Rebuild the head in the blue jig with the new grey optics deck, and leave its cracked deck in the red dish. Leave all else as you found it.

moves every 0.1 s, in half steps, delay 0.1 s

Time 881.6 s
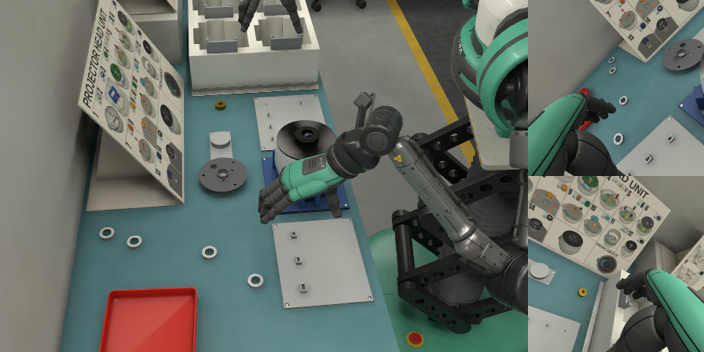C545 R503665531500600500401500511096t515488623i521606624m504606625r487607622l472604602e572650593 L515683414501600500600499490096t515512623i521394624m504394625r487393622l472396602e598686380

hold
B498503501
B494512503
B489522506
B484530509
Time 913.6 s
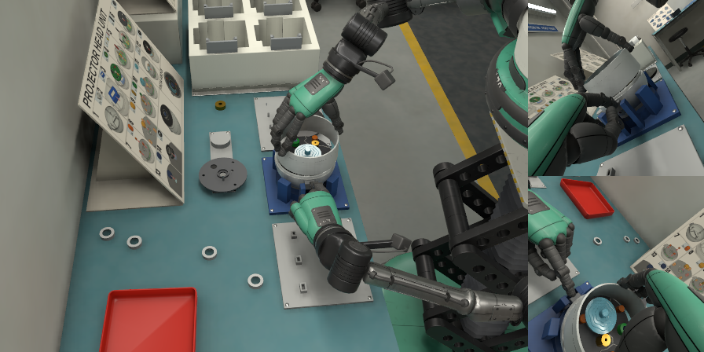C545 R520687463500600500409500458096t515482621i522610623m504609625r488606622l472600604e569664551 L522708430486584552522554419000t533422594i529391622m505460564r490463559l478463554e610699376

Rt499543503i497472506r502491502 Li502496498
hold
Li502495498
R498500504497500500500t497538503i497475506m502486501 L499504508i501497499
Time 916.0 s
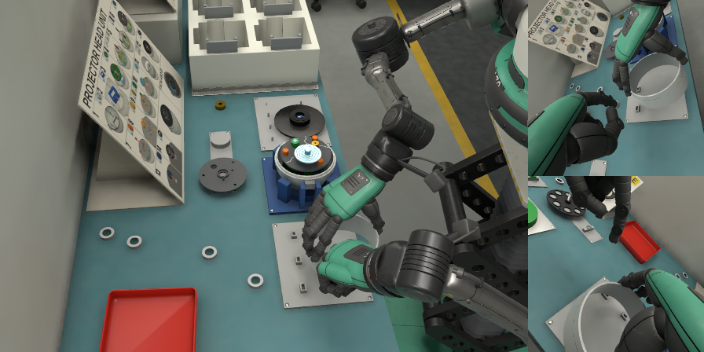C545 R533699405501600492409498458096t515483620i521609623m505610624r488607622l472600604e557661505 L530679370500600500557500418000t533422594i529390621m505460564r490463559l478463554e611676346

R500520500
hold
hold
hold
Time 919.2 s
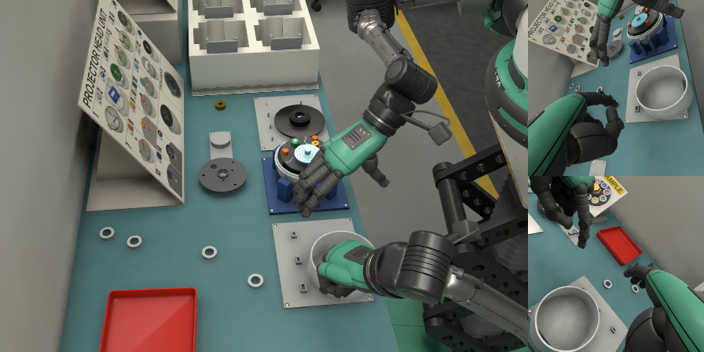C545 R531679423499600494411496455096t515469612i521624612m504625613r487625609l472615594e552645522 L530679370500600500557500418000t533422594i529390621m505460564r490463559l478463554e611676346

R486502605504494499500
R486502605l499504496
R487502607502496499500e539496600
R486500605503494497500l499504496e546490599
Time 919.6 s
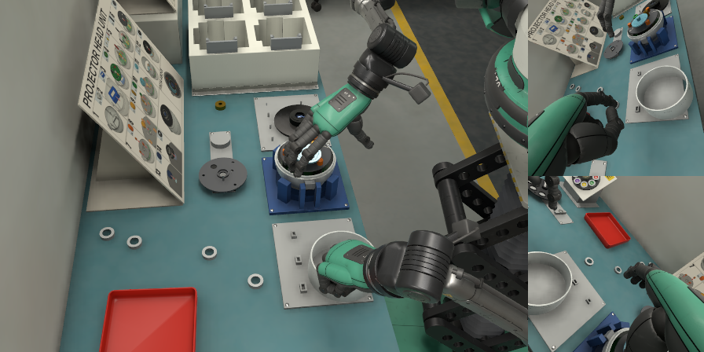C545 R528679449499600496413497451096t515469612i521624612m504625613r487625609l472617593e559646544 L530679370500600500557500418000t533422594i529390621m505460564r490463559l478463554e611676346

R488498604503494497500l499504496e553490591
R488502604502496499500e560492588
R486500602503496500500
R486500602503494500500
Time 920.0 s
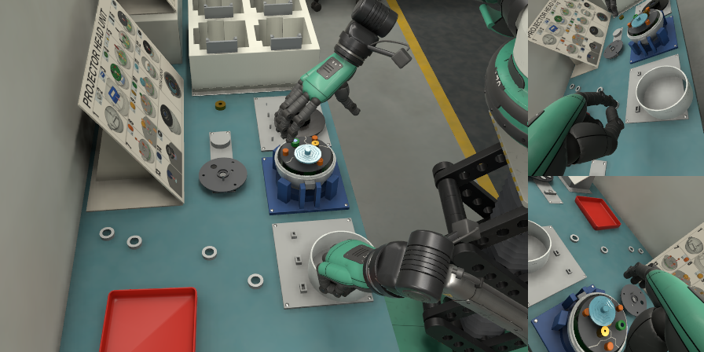C545 R525679469499600498414498449096t515469612i521624612m504625613r487625609l471619590e572644564 L530679370500600500557500418000t533422594i529390621m505460564r490463559l478463554e611676346

R488500604502494499500
R488500604502496499500
R488500604502496499500
R486504602503496497500
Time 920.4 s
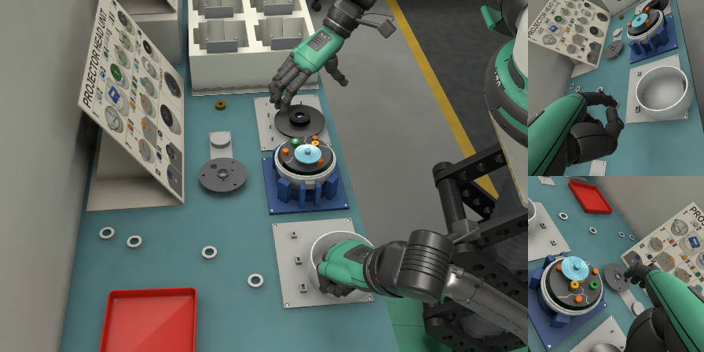C545 R523679492500600498417499445096t515469612i521624612m504625613r487625609l471619590e589641578 L530679370500600500557500418000t533422594i529390621m505460564r490463559l478463554e611676346

R487522597503496500500
R488544583503496500500
R492570553
R498586525
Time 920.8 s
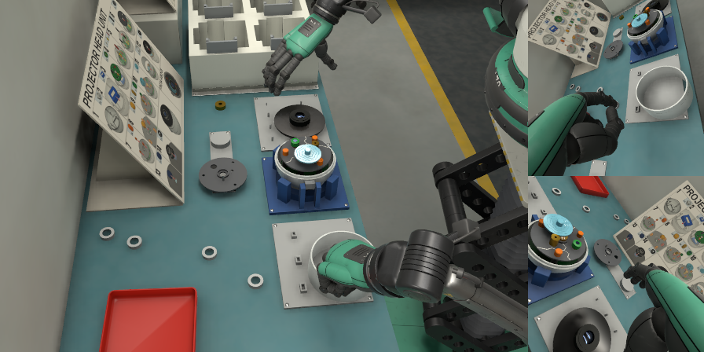C545 R520688510500600500418500443096t515469612i521624612m504625613r487625609l471619590e600640583 L530679370500600500557500418000t533422594i529390621m505460564r490463559l478463554e611676346

R499578508e506514501
R500558500500500500500e499508498
R502530499
hold
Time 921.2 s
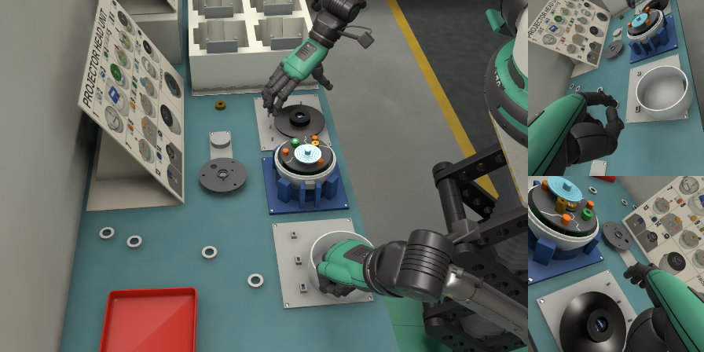C545 R520702511500600500418500443096t515469612i521624612m504625613r487625609l471619590e601643582 L530679370500600500557500418000t533422594i529390621m505460564r490463559l478463554e611676346

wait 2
R500500500
Rt500502502i500497503m500499501
Rt500507505i500492507m500495504r500497503l499500500
Rt501513508i500485510m500488508r500493506l500496504
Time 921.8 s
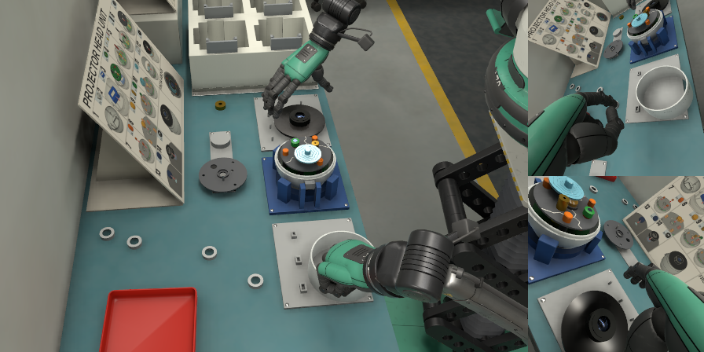C545 R520702511500600500418500443096t515470613i521623613m504624614r487625609l471619590e601643583 L530679370500600500557500418000t533422594i529390621m505460564r490463559l478463554e611676346

Rt499516509i500485509m500488509r500486510l500492507
Rt500512507i500489506m500487508r500489507l501489509
Rr500491506l500492506
Rr500494503l500495504
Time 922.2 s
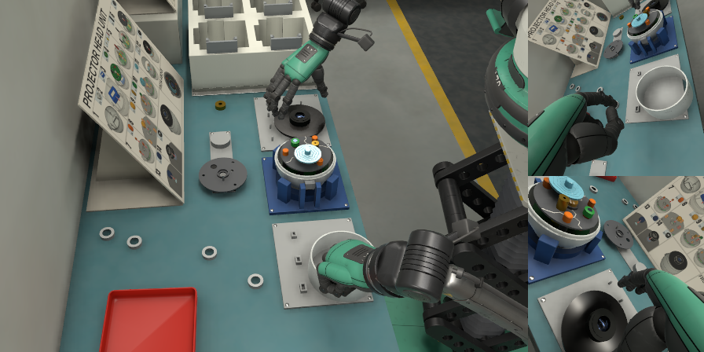C545 R520702511500600500418500443096t515486622i521607624m504610624r487612619l471610599e601643583 L530679370500600500557500418000t533422594i529390621m505460564r490463559l478463554e611676346

Rl500496503
R500502500t500508502i500497501m500497500r500495501l500497502
R500516500t500513501i500492501m500491500r500491500l501493504
R500532500t500516501i500489501m500488500r500487500l501491505
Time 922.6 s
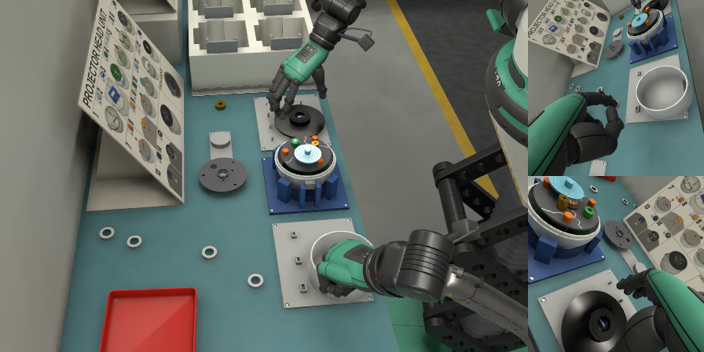C545 R520702511500600500418500443096t515491624i521604625m504605625r487606621l472604603e601643582 L530679370500600500557500418000t533422594i529390621m505460564r490463559l478463554e611676346

R500538500t500512500i500487500m500488500r500488500l501491504
R498532501t500512500i500489500m500488500r500487500l500491504
R500520500t500512500i500488500m500488500r500487500l500492503
Rt500512500i500488500m500488500r500488500l500490502
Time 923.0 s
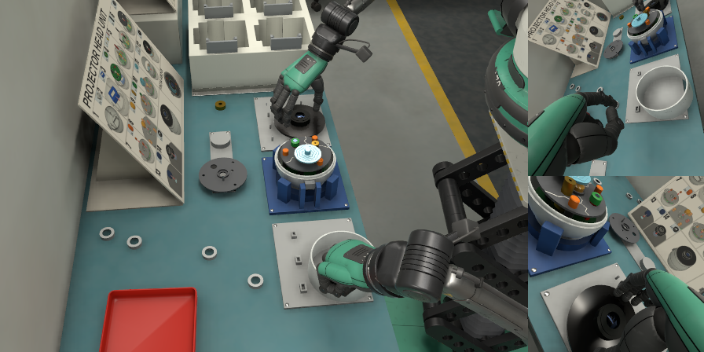C545 R520710511500600500418500443061t515510624i521587625m504587625r487587621l472591609e600645582 L530679370500600500557500418000t533422594i529390621m505460564r490463559l478463554e611676346

Rt500511500i500488500m500488500r500488500l500487501
Rt500509500i500488500m500488500r500488500l500489500
Rt500498500i500499500m500499500r500494500l500493499
Rt500507498i500496499m500500499
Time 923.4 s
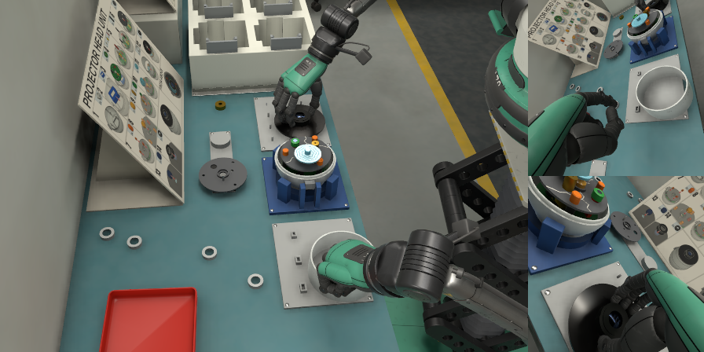C545 R520710511500600500418500443043t515518625i521576626m504576626r487573621l473577609e600645582 L530679370500600500557500418000t533422594i529390621m505460564r490463559l478463554e611676346

Rt501522495i500490498m500498499
Rt503534489i500483496m500492498
Rt503531490i500482496
Rt504532490i499478495m501488498r500496500l500496500
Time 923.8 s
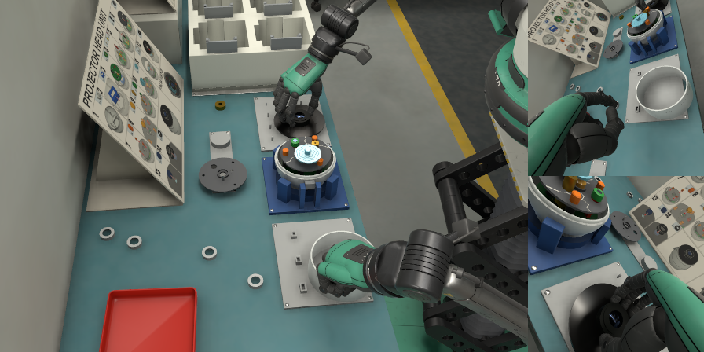C545 R520710511500600500418500443039t515523623i521577625m503577625r487573621l473576609e600645582 L530679370500600500557500418000t533422594i529390621m505460564r490463559l478463554e611676346

Rt503530490i499477495m501488497
hold
Rt503531489
hold
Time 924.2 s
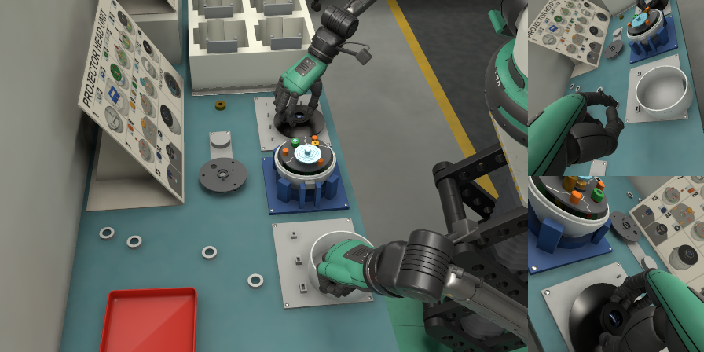C545 R520710511500600500418500443039t515523624i522576625m504576625r487570621l473572609e600645582 L530679370500600500557500418000t533422594i529390621m505460564r490463559l478463554e611676346

R500496500
R500478500
R500454500
R500428500
R500408497
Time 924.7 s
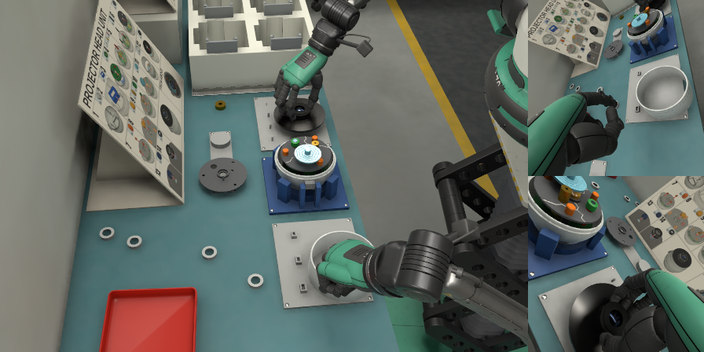C545 R520701511500600500418500443038t515523624i522576626m504576625r487570621l473572609e601643583 L530679370500600500557500418000t533422594i529390621m505460564r490463559l478463554e611676346

R501400489
R504404476
R506428448500492500500e464488488
R509454420500482500500
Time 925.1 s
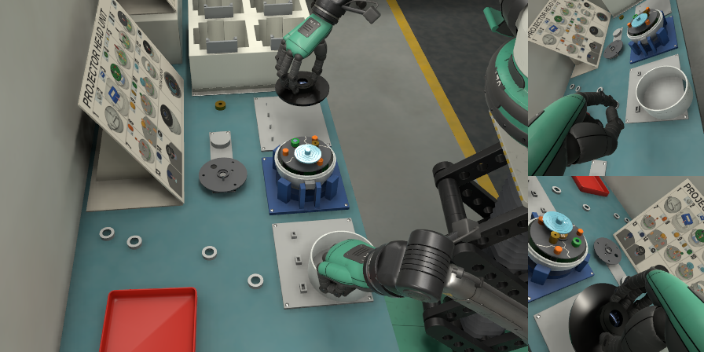C545 R521681505500600500419500441038t515523624i522576626m504576625r487569621l473572609e597639582 L530679370500600500557500418000t533422594i529390621m505460564r490463559l478463554e611676346

R513478403500480500500
R515494396499480498500
R514498395500480500500
R514498395500480500500e427510446
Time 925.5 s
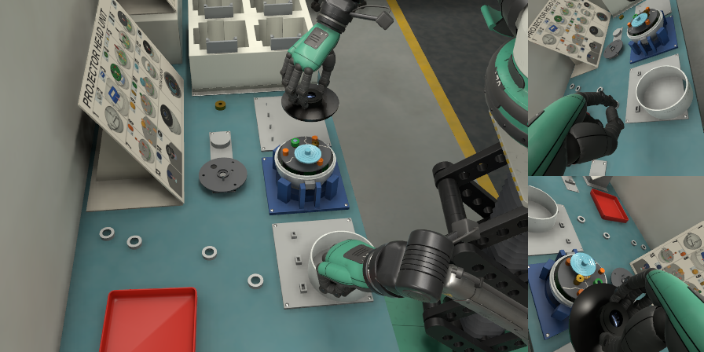C545 R524679480500600500431500428038t515523624i522576626m504576625r487569621l473572609e582642573 L530679370500600500557500418000t533422594i529390621m505460564r490463559l478463554e611676346

R514498395500480500500e430506441
R515500396498482501500e435508434
R514498395498482501500t504531490e440508431
R517500395498480501500e443506422
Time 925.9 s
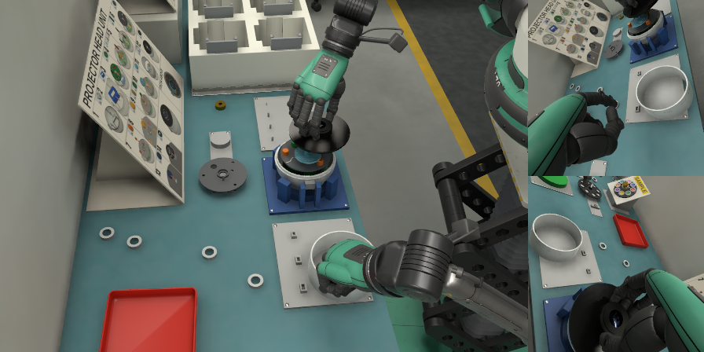C545 R527679456501600500442501418038t516523624i522576626m504576625r487569621l473572609e567644558 L530679370500600500557500418000t533422594i529390621m505460564r490463559l478463554e611676346

R515498396498480501500
R515500396498482501500
R514498395500482500500
R514498395500480500500
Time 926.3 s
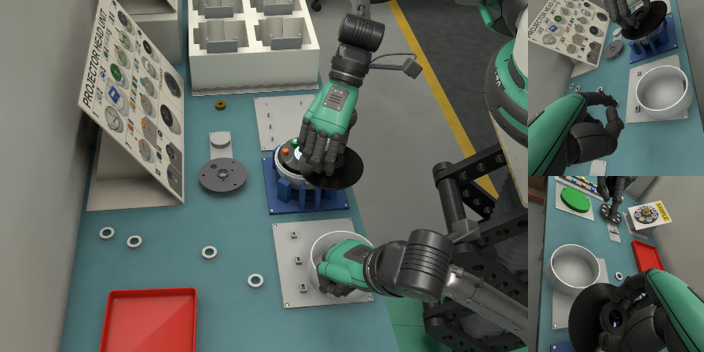C545 R530679436501600501453501412038t516523624i522576626m504576625r487570621l473572609e556645539 L530679370500600500557500418000t533422594i529390621m505460564r490463559l478463554e611676346

R513502400498476501500
R513510406498476501500e482500419
R511530413498480501500e490506425
R509548423498486501500
